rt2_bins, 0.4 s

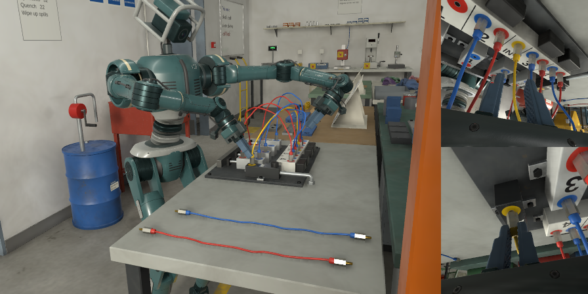R 427 73 92, 53 30 -80, -50 86 -1, 11. L 444 385 153, -31 -58 -75, 88 -48 1, 28. Base. Camera 1392 -808 469, -76 59 -26, 62 78 -3

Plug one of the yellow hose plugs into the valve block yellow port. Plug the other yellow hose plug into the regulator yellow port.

0 128 128 137 128 128 128 254 129 130 133 126 129 126 189 128 128 128
